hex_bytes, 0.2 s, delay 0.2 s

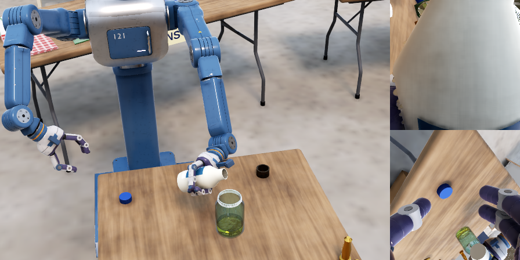R -416 1000 1366, 61 77 15, 48 -52 71, 51, tips 0 -35 145, 12 34 147, -12 34 147. L -47 980 1172, -39 -1 -92, -39 -90 18, 0, tips 0 11 141, 12 0 141, -12 0 141. Camera 1149, -2 55 83, 100 4 0

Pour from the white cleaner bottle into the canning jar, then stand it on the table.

8008008008008008009778008008008008008008008008006B982E7EE7E77F49C5FFF800800800800800800800800800
